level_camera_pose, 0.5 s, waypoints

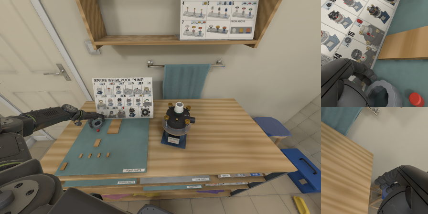R 478 233 147, 0 100 0, 31 0 95, 81, tips 13 -10 103, 18 89 104, 3 90 105, -11 90 102, -24 88 86. L -436 582 477, 0 100 0, -62 0 -79, 70, tips 13 2 104, 20 -80 106, 5 -80 105, -8 -34 55, -18 -32 50. Base. Head 18 42. Camera 616, 0 67 74, 100 0 0
R620558287500600500531500595081t500500500i500500500m500500500r500500500l500500500 L391646369500600500438500421070t500500500i500500500m500500500r500500500l500500500 B500500500 E500500

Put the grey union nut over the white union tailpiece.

R619558287 L391645369500600500438500421069t500497500i500502500m500502500
